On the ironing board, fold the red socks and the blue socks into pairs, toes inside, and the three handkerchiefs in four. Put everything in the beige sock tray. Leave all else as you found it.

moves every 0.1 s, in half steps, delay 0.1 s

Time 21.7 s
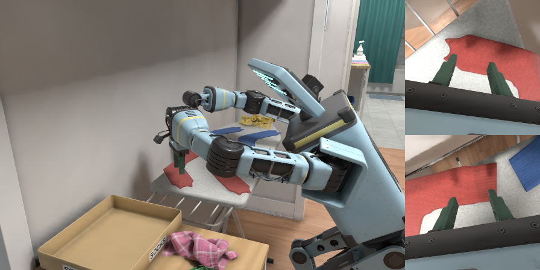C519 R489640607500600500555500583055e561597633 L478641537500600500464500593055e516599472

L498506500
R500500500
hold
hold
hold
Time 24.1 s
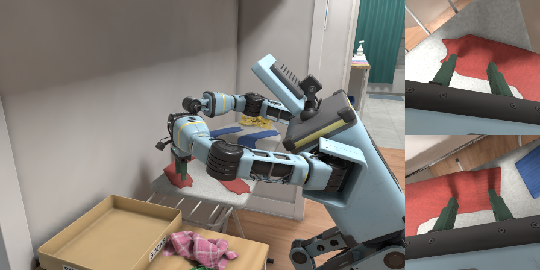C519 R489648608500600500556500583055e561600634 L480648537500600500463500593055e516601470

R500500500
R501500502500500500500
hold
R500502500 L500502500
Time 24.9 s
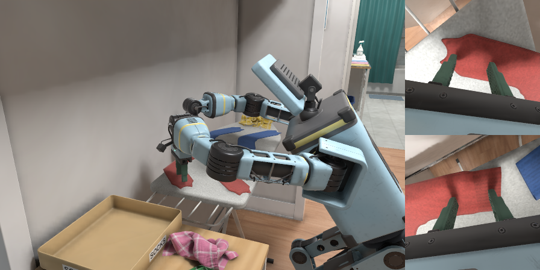C519 R489649608500600500556500583055e561600635 L480649537500600500463500593055e516601470

R500506500 L500506500
hold
hold
hold
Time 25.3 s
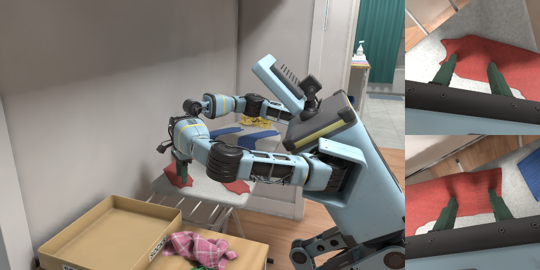C519 R489650608500600500556500583055e561601635 L480650537500600500463500593055e516602470

L500500500
R500504500 L500504500
R500506500 L500506500
R500506500 L500506500
R500506500 L500504500
R500508500 L500506500
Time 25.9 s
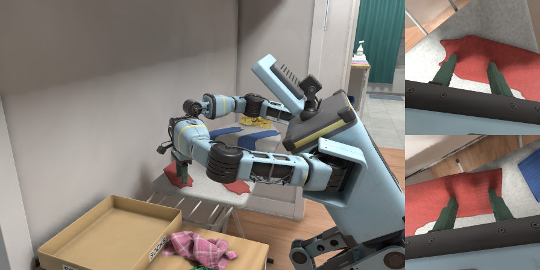C519 R489651608500600500556500583055e561601636 L480651537500600500463500593055e516602469

L498506501
L498506501
R500506500 L498506501
L500508500
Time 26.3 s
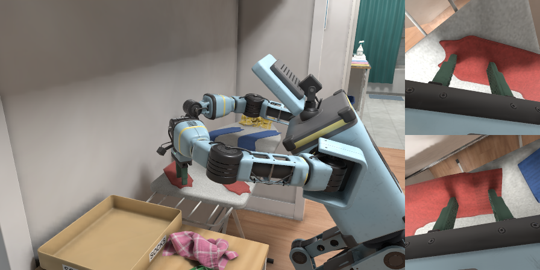C519 R489651608499600500556500583055e561601636 L480652537500600500463500593055e516603469

hold
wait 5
R497508499500500500494 L499508503502500499494
R497508497 L497506505
R496506493499500498490 L496506508500498500490
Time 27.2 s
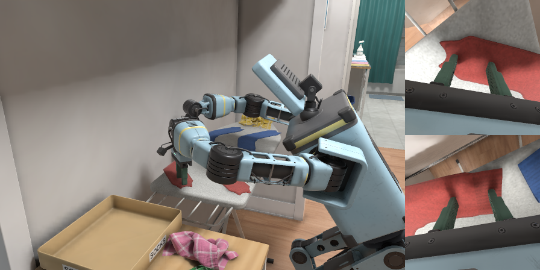C519 R489651608499600501556500583049e561601635 L480652537500600500463500593049e516603469

R496506493 L496508508
R494508494498500501490 L496506508500500500492
R493508492 L494506508
R494506494500500500493 L494508508500500500493
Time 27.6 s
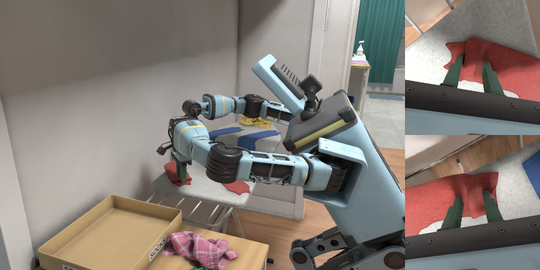C519 R488651607499600500556500583035e560601634 L480652539500600500462500593034e515603471

R493506492 L496508508
R495508491500500500493 L496506508502500499493
R495508491 L495508510
R494506494499498498492 L496508508500500500493
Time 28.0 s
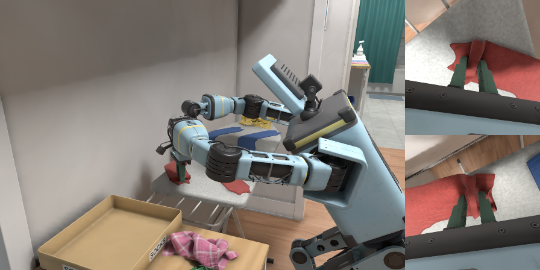C519 R487651605499600501556500583022e560601632 L479652540500600500462500593021e515603472

R493506492 L496506508
R496508493498500501495 L496506508500500500494
R496508493 L494508508
R494506494500500500495 L496508508500500500495
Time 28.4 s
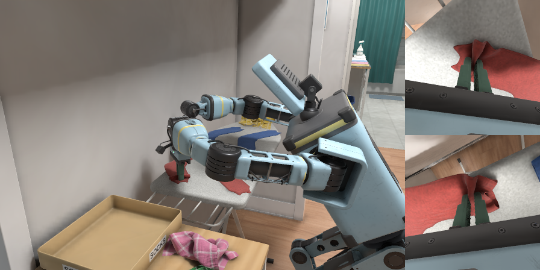C519 R486651604499600500556500583009e559602630 L478652542500600500462500592007e515603474

R493508492500500500495 L496506508
R494508494 L496508508
R496508495
hold
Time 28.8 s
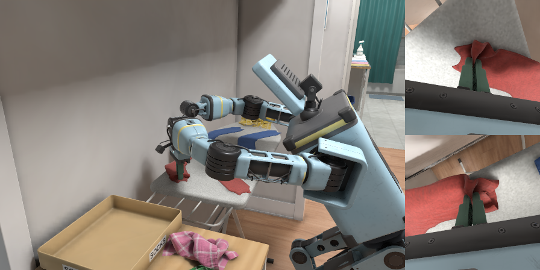C519 R486651603499600500556500583004e558602629 L478652543500600500462500592003e515603475

R497506497500500500490
hold
hold
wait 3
R499500496 L498498501
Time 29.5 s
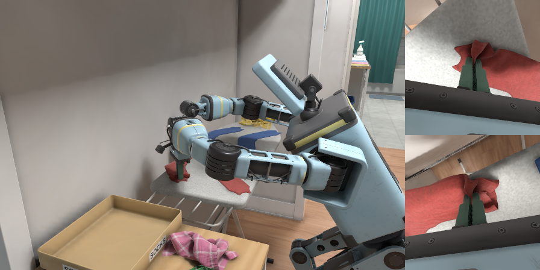C519 R485651603499600500556500583003e558602629 L478652543500600500462500592003e515603476

R499490496 L498490501
R499482498 L500482500
R502476499499498498500 L502476499
R506472498 L504472499
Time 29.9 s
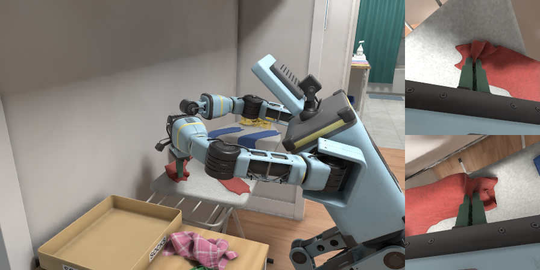C519 R485648603500600500556500583003e558601628 L478650543500600500462500592003e515603476

R506468498 L506470498
R508466499 L510466497
R512464498 L513464496499502498500
R515464495 L515464495
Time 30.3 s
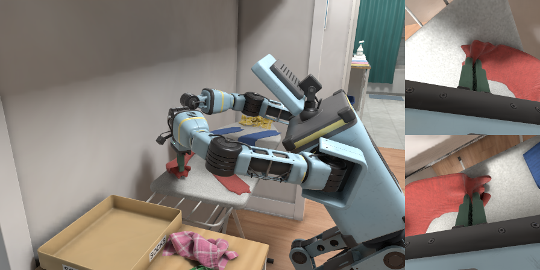C519 R487641602500600500556500583003e559597628 L479642542500600500462500593003e516600475

R519464494 L519466494
R527464493 L529466493e508478485
R537464492 L539466491e510478478
R547466491 L551468488e508484474
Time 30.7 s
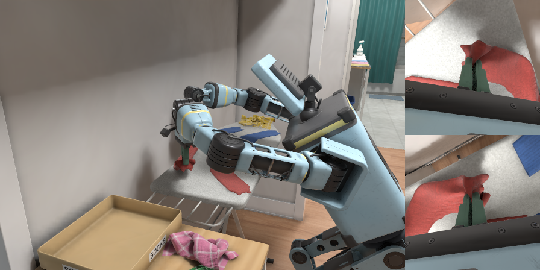C519 R491634601500600500556500583003e561593631 L484636541500600500463500593003e517596473

R553470489 L556470486e510484472
R557476488 L559478487e510486472
R557484488 L558484485
R551492489 L554494486
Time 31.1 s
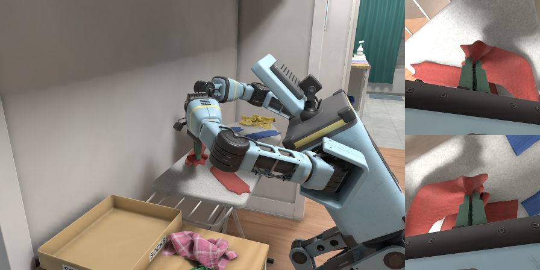C519 R504627598500600500556500583003e567588639 L497629538500600500463500593003e519592467

R545498489 L547500489
R541502489 L543502490
R537504490 L539502489
R534504493e516490516 L535504491
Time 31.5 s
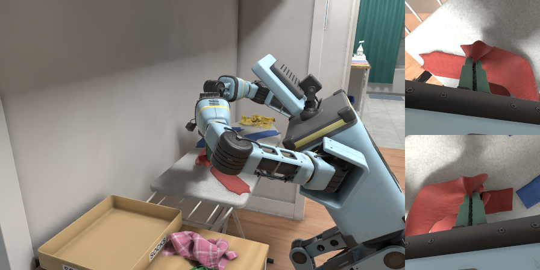C519 R514627596500600500556500583003e571587645 L508629535500600500463500593003e520592462

R529504493e513492513 L529506493
R523504494500498500500 L525506494
R520506496 L522506495
R518508496500500500500 L518506496
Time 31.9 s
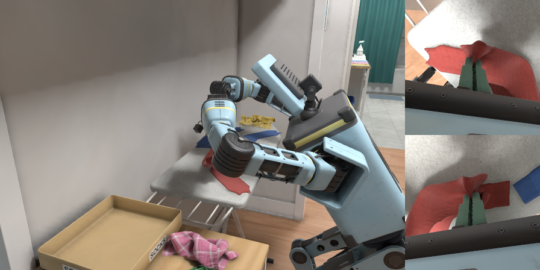C519 R520628594500600500555500583003e574586649 L514630534500600500463500593003e521592459

R516506497 L513506496
L508504498
hold
hold
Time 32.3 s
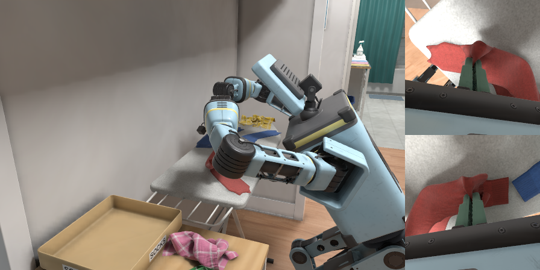C519 R523629594500600500556500583003e575586650 L516631533500600500463500593003e521592458

L500500500
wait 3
R504504499 L504502501
R506506498 L508506499
R508508498 L510508499
R508510499 L512510498
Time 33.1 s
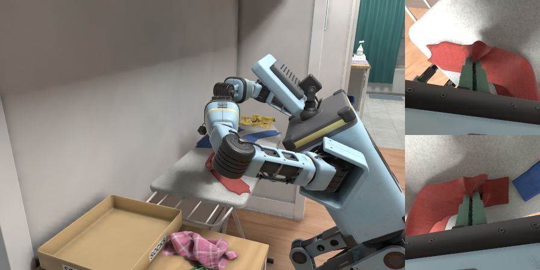C519 R523630593500600500555500583003e575586650 L517631533500600500463500593003e521592458

R510514499 L516514497e504496492
R514516498 L518516496e504496492
R516518499 L520516496e502502493
R518520498 L521522493e499512492
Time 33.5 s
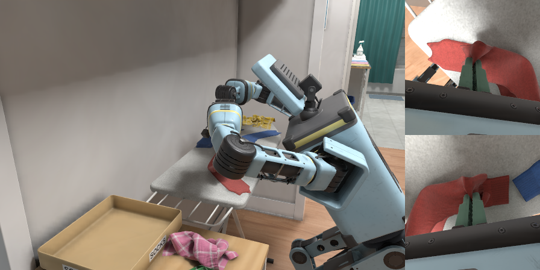C519 R525632593500600500555500583003e576587652 L520634533500600500463500593003e522592457

R520524498 L523524493e499512492
R520526498 L525526492
R523528499 L526528489
R523528499 L525528487
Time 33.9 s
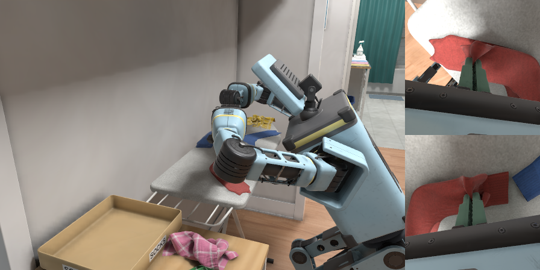C519 R530638593500600500555500583003e577589654 L526639531500600500463500593003e522594455

R521526499 L521526487
R516526499 L515526489
R510524497 L509524495
R505522496 L503522501
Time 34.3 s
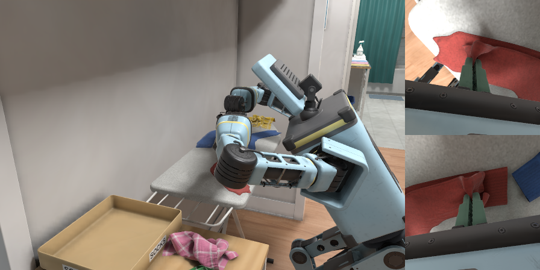C519 R535644592500600499555500583003e578592657 L530645528500600500463500593003e522597452

R503518495 L502520506
R502514493501500502500e496498493 L502516506
R499512492 L502512506
R500510494 L502510506
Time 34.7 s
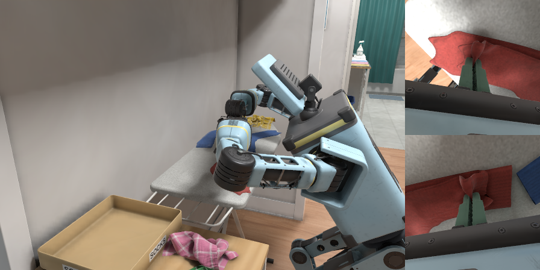C519 R535648591500600500555500583003e577593657 L531650529500600500463500593003e521599453

R499506498
hold
hold
L500500500
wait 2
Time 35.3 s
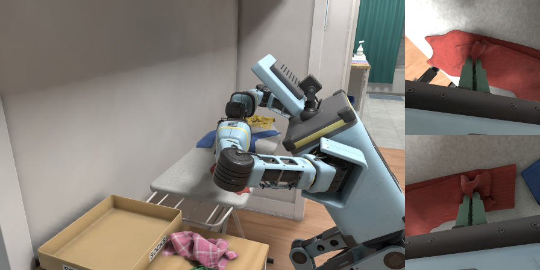C519 R535649590500600500555500583003e577594656 L531651530500600500463500593003e521600453

hold
R500502500 L500502500
hold
R500502500500500500510 L500502500500498500510
R501502502500500500508 L501502497500498500508
R504502505500500500506 L502502493500500500513
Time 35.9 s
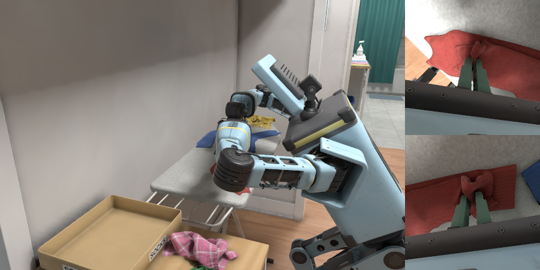C519 R535650590500600500555500583013e577594656 L531651530500600500462500593011e521600453

R504500507 L504500492
R504500507500500500511 L504500492500500500508
R504502507 L504500492
R504502507500500500507 L502500493500500500507
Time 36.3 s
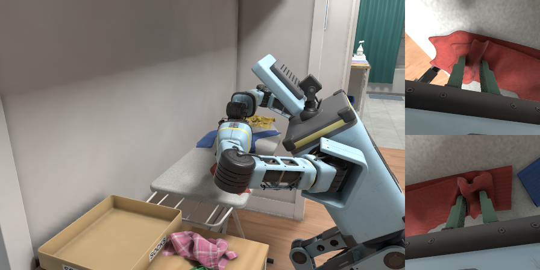C519 R536650592499600500555501583026e578594658 L532651528500600500462500593026e521600452

R506502506 L502500493
R506502506500500500508 L503502491500500500508
R504502507 L503502491
R504502507502500499507 L504502492500500500507
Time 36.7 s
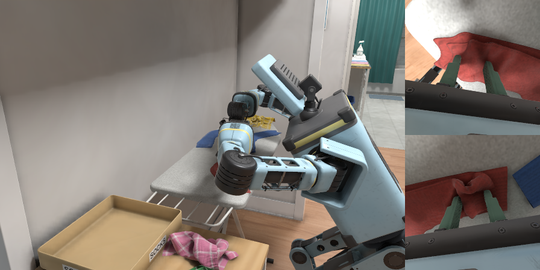C519 R537650594499600500555501583041e579594659 L533651526500600500462500593041e522601450

R504502507 L504502492
R504502507500500500508 L502502493500500500507
R504502507 L504500492
R504502505 L504500492
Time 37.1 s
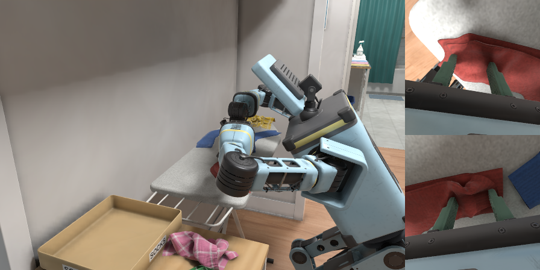C519 R538651595499600500555500583056e580595660 L533651525500600501462499593054e523601448

hold
R501500502 L499502498
hold
hold
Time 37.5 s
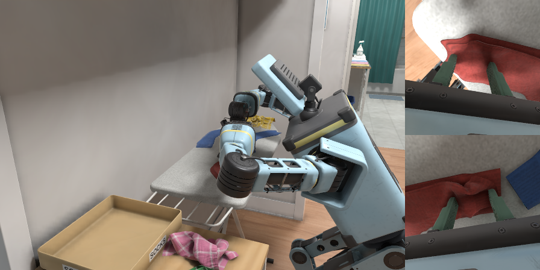C519 R539651596499600500555500583056e581595661 L534651524500600501462500593055e523601447

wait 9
R500490500 L500496500
R500478500499502498500 L500490500498500501500
R501470502 L500488500
R501468504 L500486500
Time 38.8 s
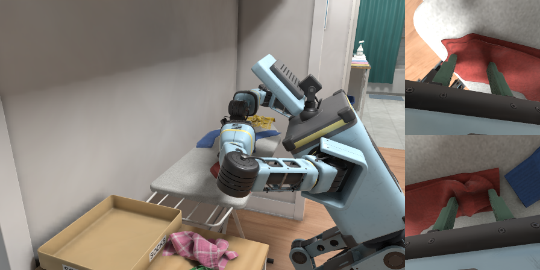C519 R539648596500600500556500583056e581594661 L534650524500600500462500593055e523601448

R502468506 L500488500
R502470508500500500497 L499494498500500500497
R508472516 L501498496
R511472528 L504498492503500501500
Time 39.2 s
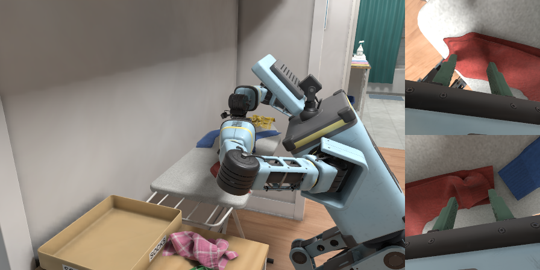C519 R539641597500600500556500583052e582591661 L534648524500600500462500593051e523600448

R519472544e538490527 L507500489504500501500
R528472560502500499496e552492538 L506500485504500501497
R533474575e563500545 L507500483503500501500
R539476586500500500497e573510548 L508500480503500503497
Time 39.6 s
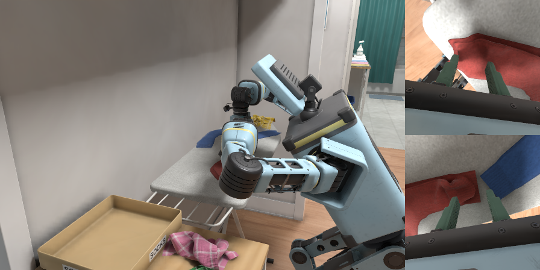C519 R543635606500600500556500583049e591590667 L535648521499600502462498593049e525600444

R540480590e576516547 L509502482505500503500
R541484587e576516540 L506500485
R537486580 L501500491503502501500
R532488572 L501502497
